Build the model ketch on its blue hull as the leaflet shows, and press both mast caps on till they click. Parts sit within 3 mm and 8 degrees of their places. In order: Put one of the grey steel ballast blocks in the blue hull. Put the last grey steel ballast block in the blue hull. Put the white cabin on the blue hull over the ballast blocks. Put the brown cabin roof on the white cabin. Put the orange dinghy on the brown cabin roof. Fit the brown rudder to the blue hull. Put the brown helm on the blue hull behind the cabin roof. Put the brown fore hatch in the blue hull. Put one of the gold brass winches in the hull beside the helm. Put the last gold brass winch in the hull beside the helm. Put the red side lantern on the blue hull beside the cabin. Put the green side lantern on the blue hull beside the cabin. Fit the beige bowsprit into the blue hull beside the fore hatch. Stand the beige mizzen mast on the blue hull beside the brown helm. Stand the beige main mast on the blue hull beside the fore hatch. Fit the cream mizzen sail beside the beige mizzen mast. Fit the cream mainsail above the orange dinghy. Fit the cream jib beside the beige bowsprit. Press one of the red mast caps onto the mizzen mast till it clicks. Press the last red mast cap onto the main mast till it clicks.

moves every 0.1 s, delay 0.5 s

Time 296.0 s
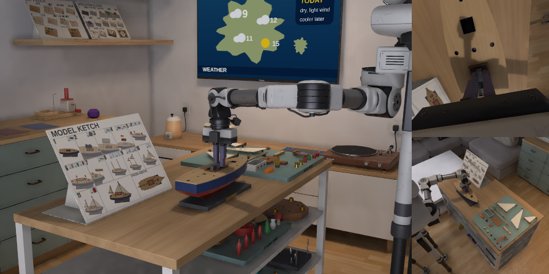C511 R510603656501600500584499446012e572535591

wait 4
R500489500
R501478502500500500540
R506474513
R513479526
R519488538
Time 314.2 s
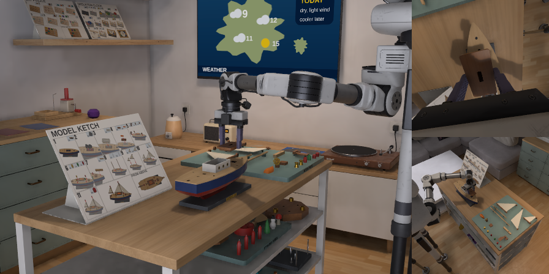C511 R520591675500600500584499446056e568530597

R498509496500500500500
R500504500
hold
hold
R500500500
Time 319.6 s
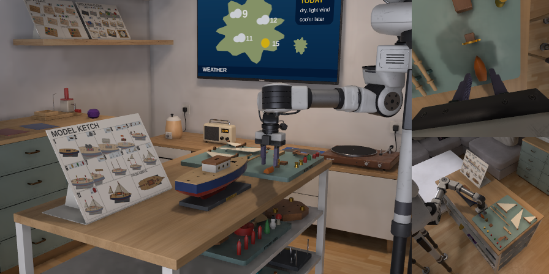C511 R561618717500600500584499446040e552542629

R500500500500500500460
hold
hold
hold
hold
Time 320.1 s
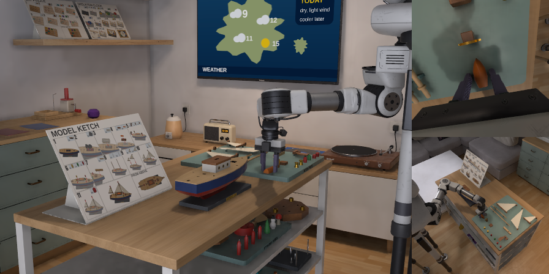C511 R561624717501600500584499446040e552545629

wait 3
R500492500
R500482500
R497469497
R494461492
R484459480
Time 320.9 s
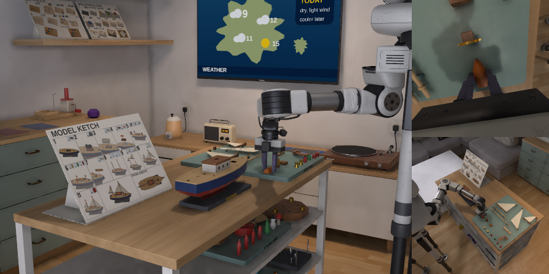C511 R561624717501600500584499446028e552545629

R476463469
R471466463
R470467462
R468470461
R467474459
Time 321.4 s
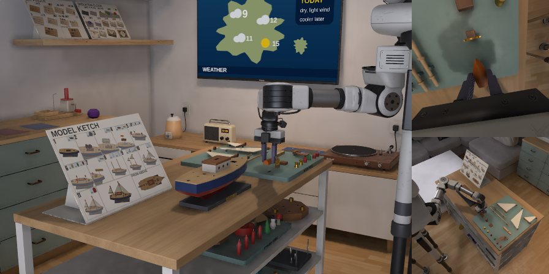C511 R560615716500600500584500446028e553539627

R466480457
R465483456
R464488456
R464491455
R464494455
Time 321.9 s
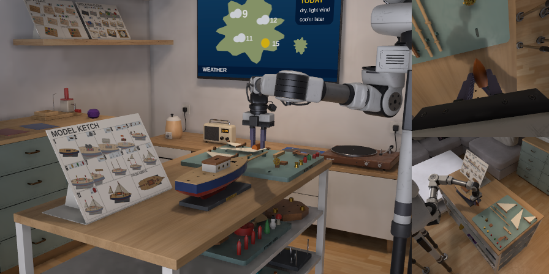C511 R545595698500600500584500446028e561530609

R463496454
R463497454
R465499456
R472507465
R481515476
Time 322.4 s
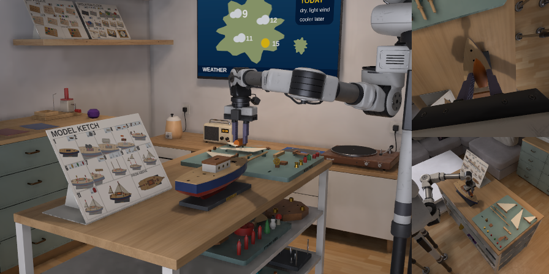C511 R527587676501600500584499446028e569528596

R490515489
R496510496
R500504500
hold
hold
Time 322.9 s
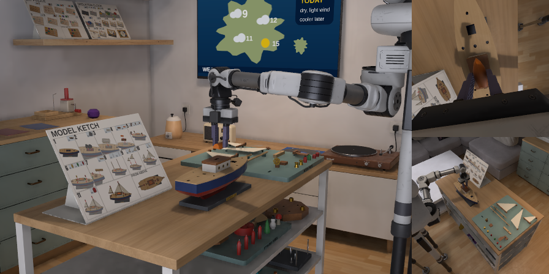C511 R509586654501600500585499447028e573529591

hold
R500503500
R500505500500501499500
R500507500
R500506501
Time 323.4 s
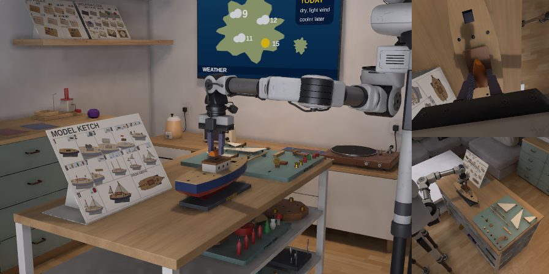C511 R506591651500600500584500446028e573532590

R500507501
R500507500
R500505500
R500502500
hold
hold
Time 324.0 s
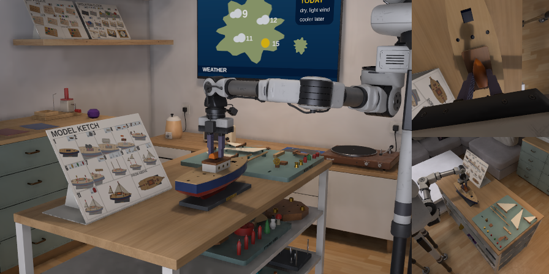C511 R506593651501600500584499446028e573533590

R500501500500500500512
hold
hold
hold
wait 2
R500494500
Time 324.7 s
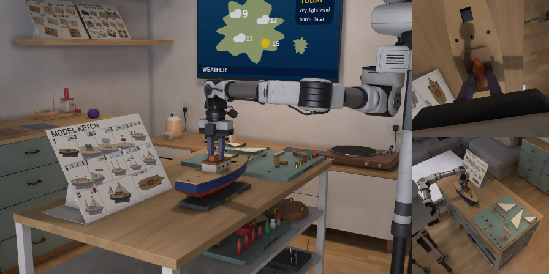C511 R506595651501600500584499446028e573534590

R500482500
R505478507500497500510
R514483521500493500500
R522493535500489500500
R527502543500486500500e491498511
R530508547500485500500e489502513
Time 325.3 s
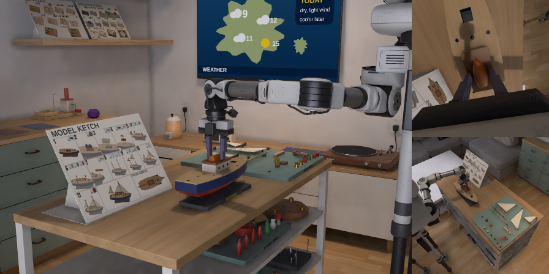C511 R506594651501600500584499446040e573534590

R531510548500485500500
R531510548500484500500
R531509549500484500500
R532509549500484500500
R532509548501484500500
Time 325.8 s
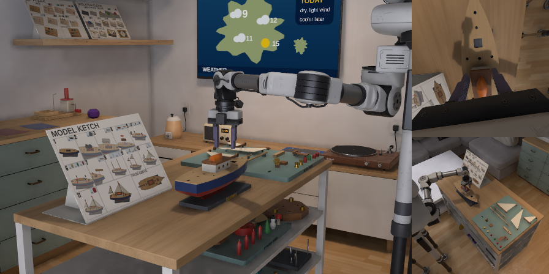C511 R516589665501600500592499461050e571529593

R531509548501484500500
R531509548500484500500
R531509549500485500500
R531509548500485500500
R531509548501484500500
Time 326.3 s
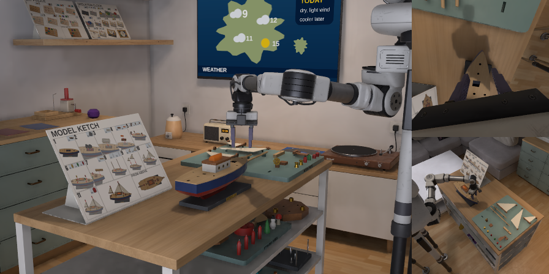C511 R533594690500600499599499488050e564529604

R532509548501484500500
R532509548501484500500e490508547
R531509549500484500500e493506551
R531509549500484500500e496505552
R532509548501484500500
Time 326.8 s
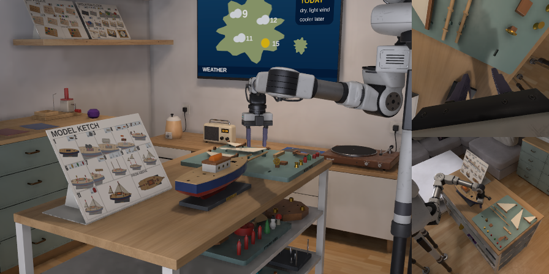C511 R549599715500600499599500515050e555528623

R532508548501484500500
R532509548500485500500
R532509548500485500500
R531509548500484500500
R531509547501484500500
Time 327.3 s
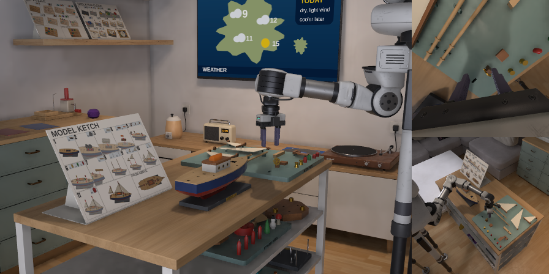C511 R565603739500600499591500543050e551531649

R532509547501485500500
R532509547501485500500
R531509548500484500500
R526512540500487500500
R518516527500491500500
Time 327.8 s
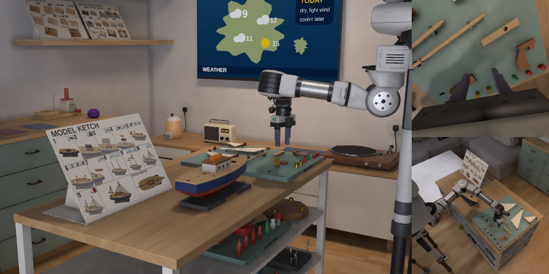C511 R581608764500600499575501566050e555533676

R509515513
R503508505501498500500
hold
hold
R498506500
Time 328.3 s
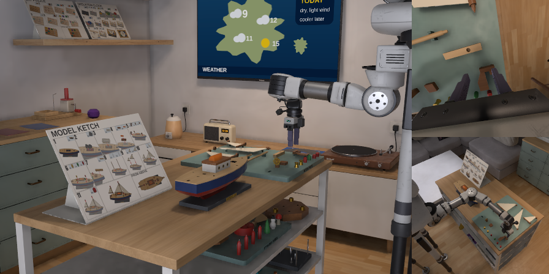C511 R596613786500600499556501583050e567538701

R498511501501501500500
R498514500
R499511500
R500507500
hold
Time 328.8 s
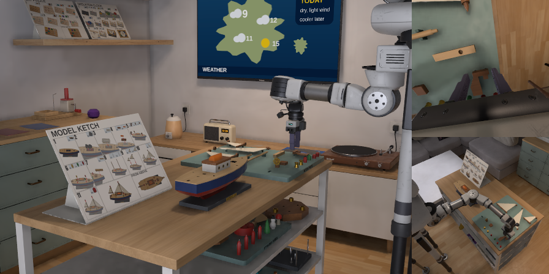C511 R598617789500600500554500584050e569540705

hold
R500500500500500500460
R500500500500500500460
R500500500500500500460
hold
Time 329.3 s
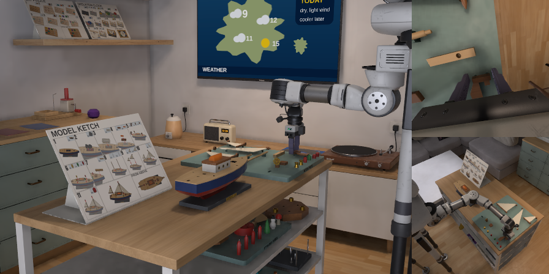C511 R597622789500600500554499584050e569543705

R500500500500500500460
R500500500500500500490
R500500500500500500490
R500500500500500500490
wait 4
R500491500
R500482500
R499469499
R498461496500500501500
R490461485502500503500
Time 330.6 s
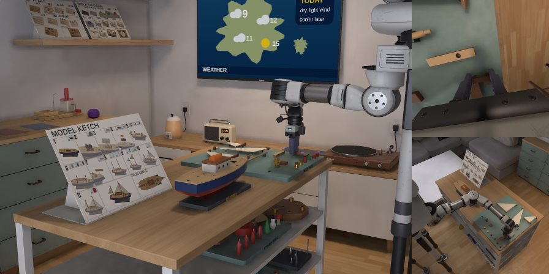C511 R597622789500600500554499584039e569543705

R481467473504500506500
R473477462505500508500e478478458
R470484457505500510500e478480451
R468488454506500510500
R468489453506500510500
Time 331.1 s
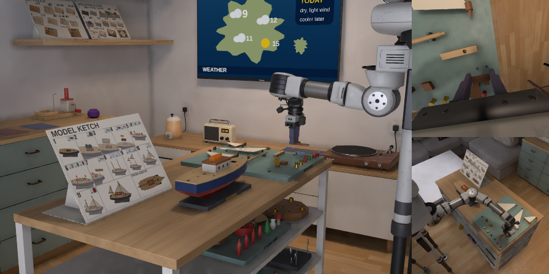C511 R596609788499600501554500584039e568537703

R468489453506500510500
R468488453506499510500
R467488454506499510500
R467488453506500511500
R468489453506500511500e499503437
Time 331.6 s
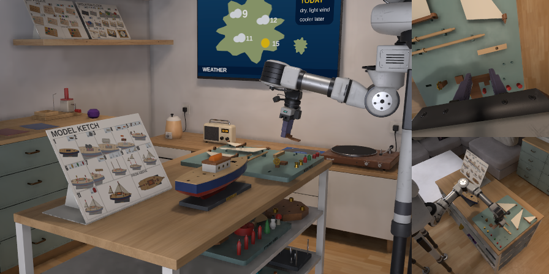C511 R582598767484598511554499584039e558525681

R468488453506500510500e502510434
R467488453506500510500
R467488453506500511500
R468487452506500511500
R468487452506499510500
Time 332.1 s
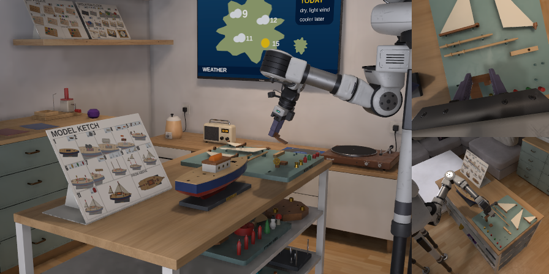C511 R566592743466591522554500584039e554516651

R468488452506499510500
R468488452506500510500e539503440
R468487452506500511500e543505442
R469487452506500511500e546509447
R469487452506500510500e548514451
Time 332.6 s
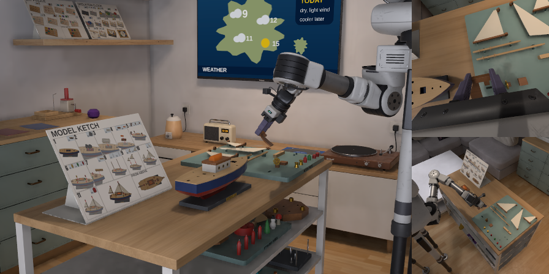C511 R549586719451581532555500584039e560518617

R469488451506500510500e550515457
R468488451506499510500e549515462
R469490451506499510500e547517468
R469491451506500510500e544519474
R469492451507500511500e541520478
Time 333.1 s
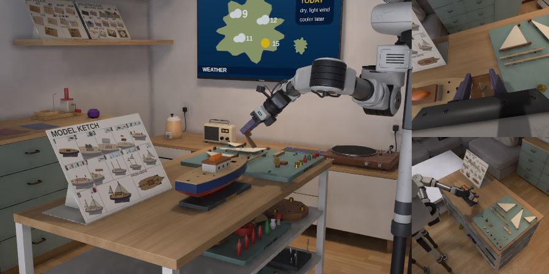C511 R533580695437566541555500584039e580521586

R469494451507500511500e535519484
R470497451506500510500
R470500451506500510500
R470502451506500510500e520532492
R470505451506500510500
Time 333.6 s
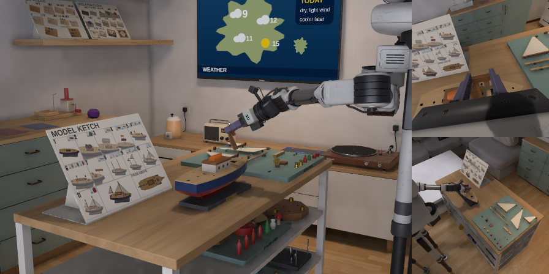C511 R517574670427549547554500584039e605529568

R470507451507499510500
R471509452507499511500
R471511453506500510500
R472513453506500510500
R473514456506500509500
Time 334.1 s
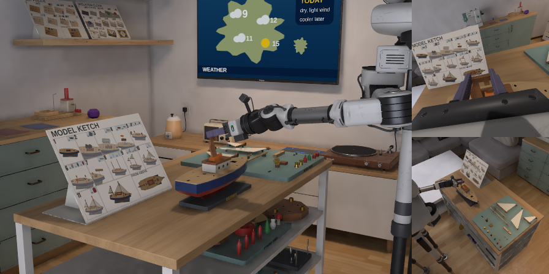C511 R501573645420529552555500584039e619540561

R480522466505500507500
R486529479503500505500
R494534490
R498532497
R500523499
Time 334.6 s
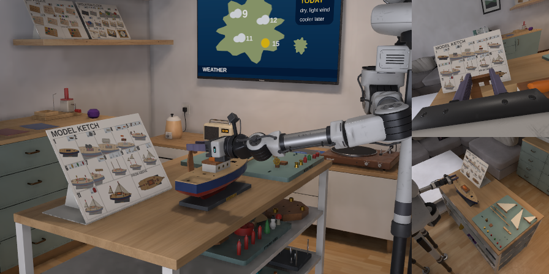C511 R486578621416508554554500584039e618549562

R500512500
R500505500
hold
hold
hold
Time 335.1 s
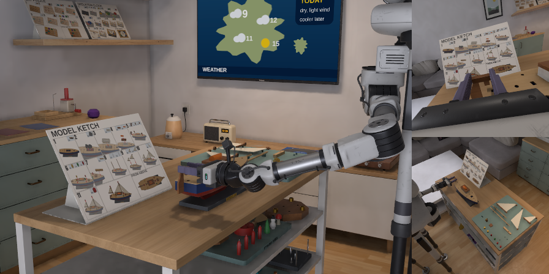C511 R481592613416501555555500584039e613560564

R502500504
R503501506
R504502507
R503503506500499501500
R502505503
R501508501
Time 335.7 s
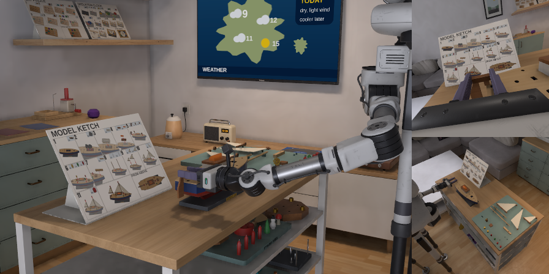C511 R481595613416501555555500584039e613562565

R500510500
R500511500
R500509500
hold
hold
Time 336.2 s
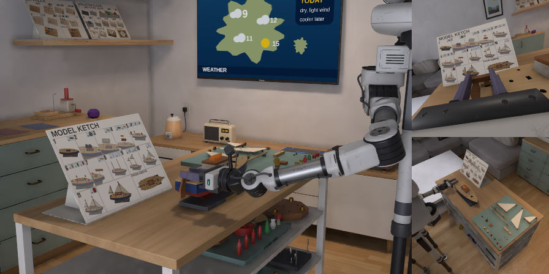C511 R482597615416500554554500584039e615565565

R500501501500501499511
hold
hold
R500500500500500500500
R500497500
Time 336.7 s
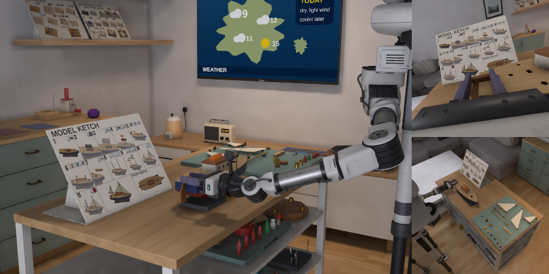C511 R482600615416500554554500584039e614568566

R500488500
R500477502500500500473
R503472513498500496500
R507472527495500492500
R510475541493500489500
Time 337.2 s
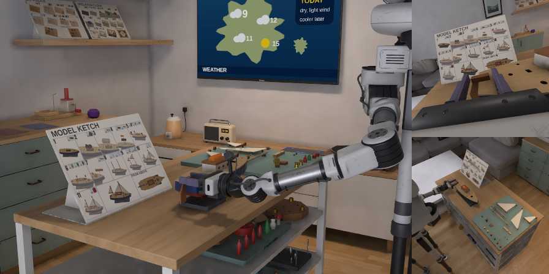C511 R482601615416500554554500584050e614567566

R512480548491500487500
R515485551491500485500
R519489551491500485500e488475502
R524495550491500485500e485477504
R527499550490500485500
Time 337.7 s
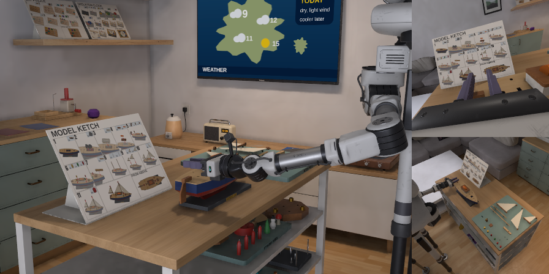C511 R484590621416507554554500584028e615558564

R530504548490500485500e479476508
R532506547491500485500e474474512
R534509546491500485500e471476514
R536511545491500486500e468476518
R537514544491500486500
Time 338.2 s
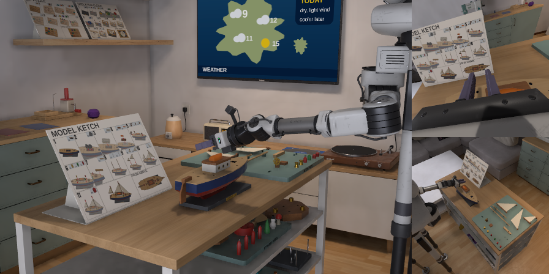C511 R494584648422539550554500584023e611546564

R537514543491500485500
R537513543491500485500e460480532
R538514543491500486500e459482537
R538514543491500486500e459485541
R539514543492500486500e460489547
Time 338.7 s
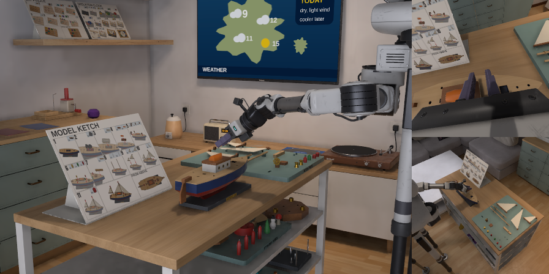C511 R512588672436565541554500584023e597535570

R539513542492500485500
R539514542491500485500
R539513542491500486500
R540513542491500486500
R540512542492500486500
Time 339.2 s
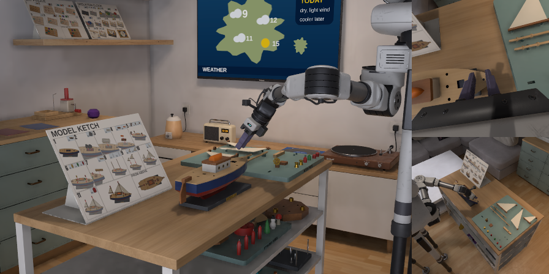C511 R532595693455585528554501584023e577526588

R539512542492500485500
R539512541492500485500
R538513539492500486500
R528516528494500490500
R516518517496500494500
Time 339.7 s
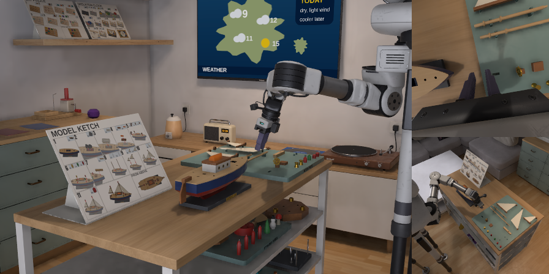C511 R552602714477596513554501584023e559524616

R506512507
hold
hold
hold
R501507499
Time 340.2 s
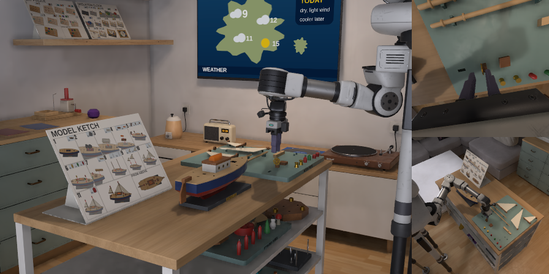C511 R569609732499600500553501584023e551530644

R502515498501501500500
R503517499
R501515499
R500513500
R500512500
R500508500
